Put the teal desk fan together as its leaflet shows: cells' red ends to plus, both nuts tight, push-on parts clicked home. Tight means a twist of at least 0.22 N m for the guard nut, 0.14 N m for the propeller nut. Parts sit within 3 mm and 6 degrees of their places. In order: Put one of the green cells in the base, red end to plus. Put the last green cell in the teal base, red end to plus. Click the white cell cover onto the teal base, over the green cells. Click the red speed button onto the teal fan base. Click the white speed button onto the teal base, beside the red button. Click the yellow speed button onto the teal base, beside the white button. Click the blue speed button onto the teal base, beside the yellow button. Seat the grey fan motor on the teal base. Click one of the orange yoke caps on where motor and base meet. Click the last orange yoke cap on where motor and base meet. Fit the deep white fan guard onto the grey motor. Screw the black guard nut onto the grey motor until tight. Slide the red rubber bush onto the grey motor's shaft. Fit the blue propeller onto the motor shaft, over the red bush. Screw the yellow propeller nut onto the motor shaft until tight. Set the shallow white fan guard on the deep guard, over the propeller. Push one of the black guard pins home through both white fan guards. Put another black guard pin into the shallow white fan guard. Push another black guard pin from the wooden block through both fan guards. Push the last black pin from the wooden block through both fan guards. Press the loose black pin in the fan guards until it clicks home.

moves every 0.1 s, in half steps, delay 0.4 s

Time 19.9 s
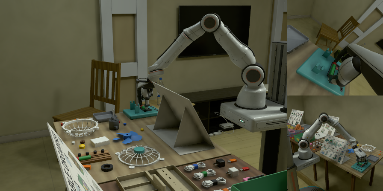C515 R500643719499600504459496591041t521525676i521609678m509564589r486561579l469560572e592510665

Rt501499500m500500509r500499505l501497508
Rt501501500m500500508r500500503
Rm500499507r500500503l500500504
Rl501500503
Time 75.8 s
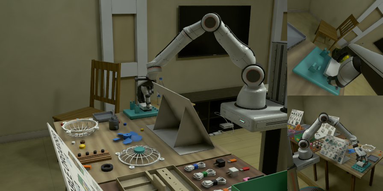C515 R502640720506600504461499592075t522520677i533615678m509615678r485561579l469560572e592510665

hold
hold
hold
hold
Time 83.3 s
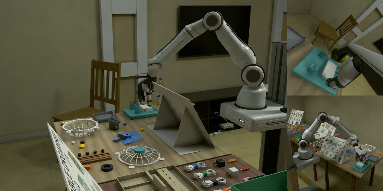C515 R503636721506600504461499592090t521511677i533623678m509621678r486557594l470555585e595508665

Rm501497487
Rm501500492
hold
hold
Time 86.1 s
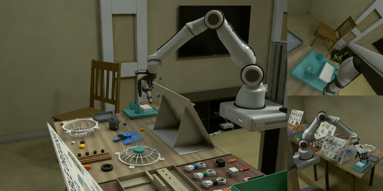C515 R502631724506600504461499592099t521485675i522648676m509562606r486557594l470555585e596506666

B505438500
B505435500
B505434500
B505435500
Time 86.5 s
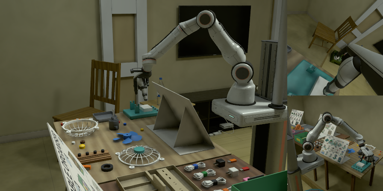C515 R494631743506600504461499592099t521485675i522648676m509562606r486557594l470555585e589506683

B505438500
B504443500
B504450500
B503459500
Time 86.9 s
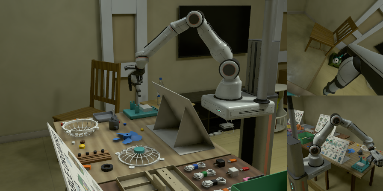C515 R483631769506600504461499592099t521485675i522648676m509562606r486557594l470555585e578506709

B502468500
B501478500
B501490500
hold
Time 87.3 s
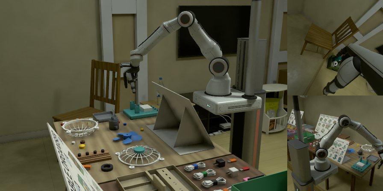C515 R473631793506600503461499592099t521485675i522648676m509562606r486557594l470555585e567506736

hold
hold
hold
R502498500
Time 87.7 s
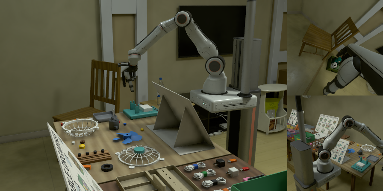C515 R471631799506600503461499592099t521485675i522648676m509562606r486557594l470555585e565506741

hold
R500496496t501510502i500488502
R495494488500498502500t501516502i500483502
R486488475498496504500t500517501i500482501
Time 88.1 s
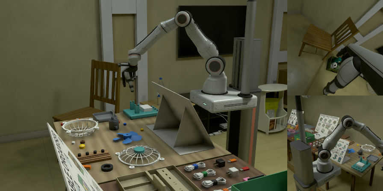C515 R471631798506600504461499592099t521485675i522648676m509562606r486557594l470555585e565506741

R473482456498492506500t500512500i500486500
R462474439497490508500t500511500i500486501
R451470424495486510500t500513500i500486500
R446466416493484512500t500513500i500487500
R442466412493484512500t500510500i500489500
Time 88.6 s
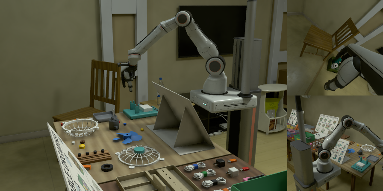C515 R469630795505600503459499591075t522500677i522631678m509562606r486557594l470555585e565505740

R440470411491484513500t500510500i500488500
R440478411491484513500t500510500i500488500
R440482411491484511500t500510500i500494500
R440486409489484511500t500510500i500495500
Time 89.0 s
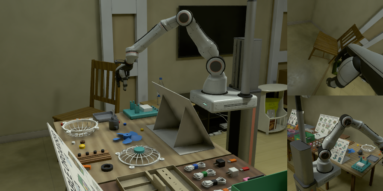C515 R457623777497600500449499586049t522517677i522612678m509562606r486557594l470555585e566504734

R440490411489484513500t499500500i500498500
R438492409489482513500t500509498i501487497m500500498r500501498l500501498
R440496411489482511500t500503500i500498500m499500500r500501500l500501500
R440500411489484511500t500504500
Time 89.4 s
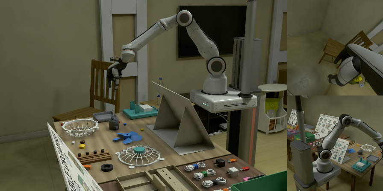C515 R443619758489599493440499580031t522529677i522600678m509562606r486557594l470555585e564505729

R438504409489484511500t500502500i499500500m500500501r500500501l501500501
R438510411489484511500t501516496i501484496m500500497r500500497l501500497
R438518413487484511500t500500501i499501500m500500501r500499500l500499500
R440526415487484511500t499497501m500500501
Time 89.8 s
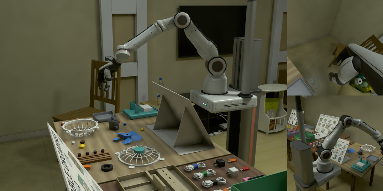C515 R429618737483597484430499572021t522535676i522594677m509562605r486558593l470556584e558510725

R440534417489484511500t499492502r500500502
R442544420489484511500
R443552424487486509500
R443554426487486509500
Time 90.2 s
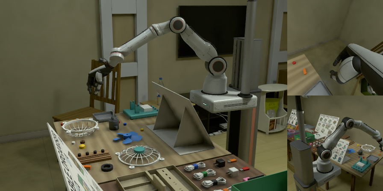C515 R415621717479594475422500563013t522541676i522590677m509562605r486557593l470555584e549518721

R445552428489486509500
R452548436489488509500
R461540451489492507500
R474526468494494506500
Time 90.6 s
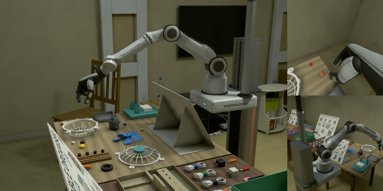C515 R403630701478591466416500554021t521536677i521596678m509562606r486557594l469555585e542528718

R487514483496498506500
R494504494
hold
hold
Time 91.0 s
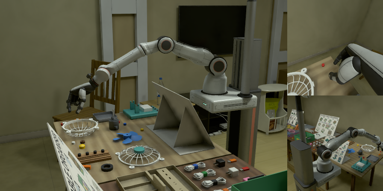C515 R392641685478588457411500546021t521536677i521596678m509562606r486557594l469555585e532547714

hold
hold
hold
hold
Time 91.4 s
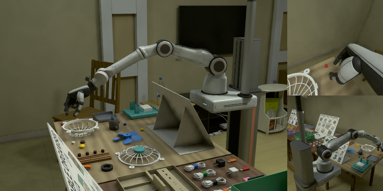C515 R391643683476587456411499546021t521536677i521596678m509562606r486557594l469555585e532548713

R496502496498502502500
R487508489496508502500
R474518478494516504500
R464526469492520505500
R460530465491522507500
R462530471493522508500
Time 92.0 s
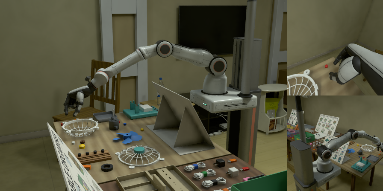C515 R390643683475586455412499547021t521536677i521596678m509562606r486557594l469555585e532549713

R477528482496514506500
R493526491498506504500
R498516500
R500510500
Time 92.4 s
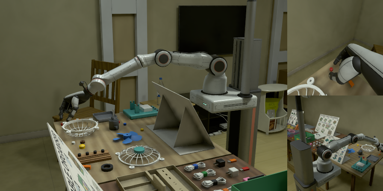C515 R381649676466582455419499559021t521536677i521596678m509562606r486557594l469555585e529562709

R502506502
hold
hold
R502502500
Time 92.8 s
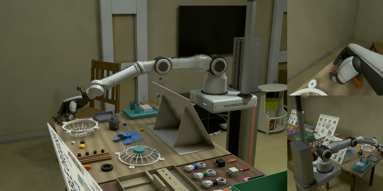C515 R379653674463581455422499562021t522536677i521596678m509562606r486557594l469555585e528574707

R502498500t499504500i500499500
Rt499506500i500496500
hold
Rt499505500i500496500
Rt499504500i500496500m499500500l501500500
Rt499504500i500496500
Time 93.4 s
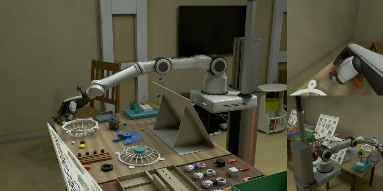C515 R379654674463581455422499562018t522539677i522595678m509562605r486557594l469555585e528574707

Rt499505500i501496500
Rt499505500i501496500
Rt499505500i501496500
Rt499506499i500496500
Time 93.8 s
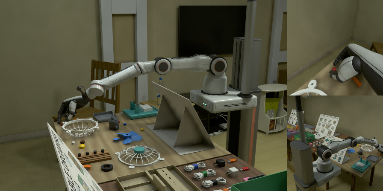C515 R379654674463581455422499562011t522543677i522590678m509561605r486557594l470555585e528574707

Rt499506499i500496500
Rt499505500i500496500
Rt499501499i500499499
Rt500504498i501495498m500500498r500500498l500501498
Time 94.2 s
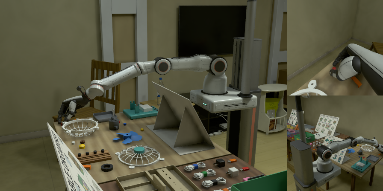C515 R379654674463581455422499562003t522549677i523585678m508561605r486557594l470555585e528574707

Rt500508497i501492497m500500495r500500496l501500496
Rt500509497i500492497m501500495r500500496l501501496
Rm501500495r500500496l501501496
Rm501500496r500500496l501501496
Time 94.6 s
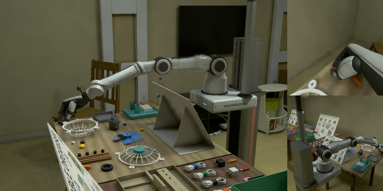C515 R379654674463581455422499562000t522551677i523584678m508562605r486557594l470555585e528574707

Rt501508498i501493498m500500496r500500496
Rm500500496r500501496l500501497
Rm500500496r500501496l500501497
R504496500m500500496r499501496l500501497
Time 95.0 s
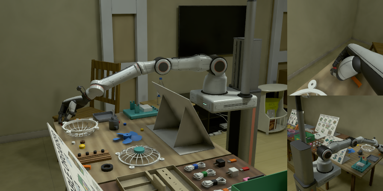C515 R379654674463581455422499562000t522552676i523582677m509562599r486557588l470557579e528574707

R504490500m500500496r499501496l500501497
R506480500m500501496
R514466501500494500500t499502499i500498500r500502498l500501498
R522452502500486500500t499500500i500500501m500501498l500501499
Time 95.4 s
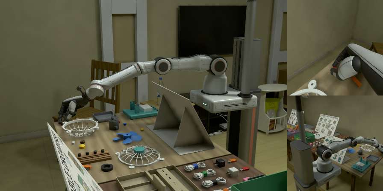C515 R379653674463581455422499562000t522553676i523582677m509562594r486558584l470558575e528574707

R528450506500482500500t499495502i499506502m499499515r500499513l501497512
R532452506500480500500t499498502i499501502r500498514
R532454504500480498500t500500502
R532460502500480498500t500504500i500496500
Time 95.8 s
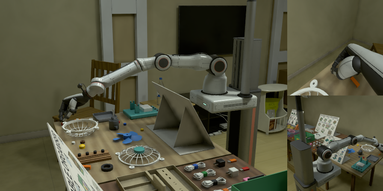C515 R380649674464581454420499560000t522558674i523577676m510563590r486559580l469559572e529568707

R528476502500482498500t500505500i501494500m500500501
R516490501498488500500t500503499i501496499
Rt500506498i501492497m500500497r500500497l500500497
Rt500507498i501493498m500499495r500500496l501500496
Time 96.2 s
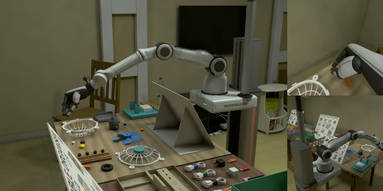C515 R386639675470581450413498549000t522555677i523579678m509562605r486557594l470556585e531552710

Rt500505499i500496499m500500495r500500496
Rt500502499i500498499m500500498
Rt500491500i499508500m500500502r500500501l500500501
Rt500480500i498521501m500500503r500500503l500500503
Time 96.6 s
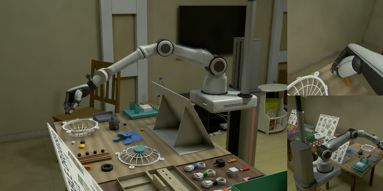C515 R389637675474581447410498543000t521558676i523575678m509562604r486557592l470556583e532547713

Rt500477500i498522500m500500503
Rt500484500m500500503r500500503l500500502
hold
hold
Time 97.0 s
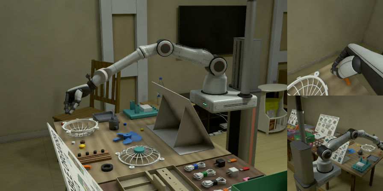C515 R389637675474581447409499542000t521554676i523579678m509562602r486557590l470556582e532548713

Ri500501500
hold
hold
R498502502500504500500
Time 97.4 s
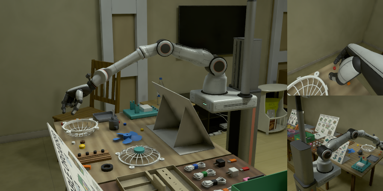C515 R389637675474581447409499542025t521534676i521598678m509562605r486557594l470556584e532548713

R490512501500510500500
R484520501500514500500
R480524501500516500500
R478526502500518502500
R476530502500520502500
R476536502500522500500
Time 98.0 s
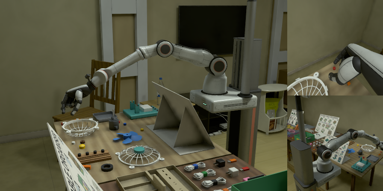C515 R388639675473581448411499545025t521534676i522599678m509562605r486557594l470556584e532550712

R480536503502518502500
R490530501502510502500
R498520502
hold
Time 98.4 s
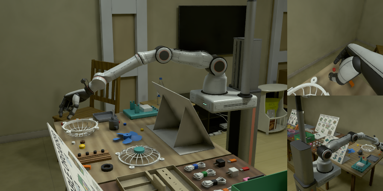C515 R383645675466581451417500556025t521534676i522599678m509562606r486557594l470556584e530559709

hold
hold
R502498500
hold
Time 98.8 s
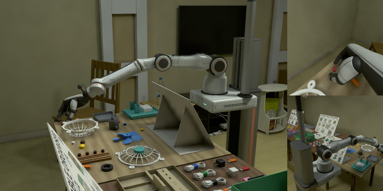C515 R380652676463581455422499563025t521534676i522599678m509562606r486557594l470556584e528569707

hold
hold
R504500502
R506504504
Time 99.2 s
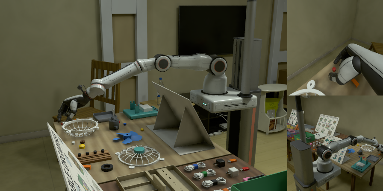C515 R379652676462581455422499563025t521534676i522599678m509562606r486557594l470556584e528570707

R506506504
R504506502
hold
hold
R504500500
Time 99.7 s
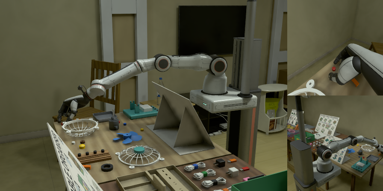C515 R380653676462581455422499563025t521534676i522599678m509562606r486557594l470556584e528570707

R504498500
hold
R502498500
Rt499502500i499498500
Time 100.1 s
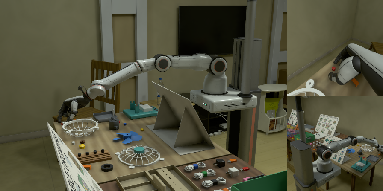C515 R380654676462581455422499563025t522534676i522599678m509562606r486557594l470556584e528570707

Rt499505500i499495500
Ri500495500
Rt499504500i500494500
Rt500504500i501495500
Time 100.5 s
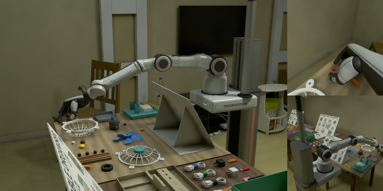C515 R380653676462581455422499563025t522534676i522599678m509562606r486557594l470556584e528570707

Ri500495500
Rt499504500i500494500
Rt499504500i500495500
Rt499504500i501494500
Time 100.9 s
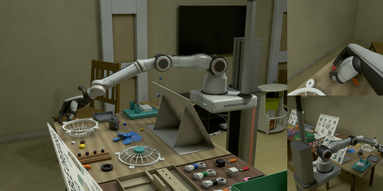C515 R380653676462581455422499563017t522539677i522593678m509562605r486557594l470556584e528570707

Rt499505500i501494500
Rt499505500i500494500
Rt499505500i500494500
Rt499502500
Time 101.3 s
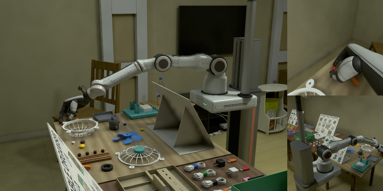C515 R380653676462581455422499563010t522543677i522587679m509562605r486557594l470556584e528570707

Rt500504498i501495498m500500499r500500499
Rt500508497i501492496m500500496r500500496l500500497
Rt500510497i501492497m500499495l501500496
Rt500506499i501495499m500500495r500500496
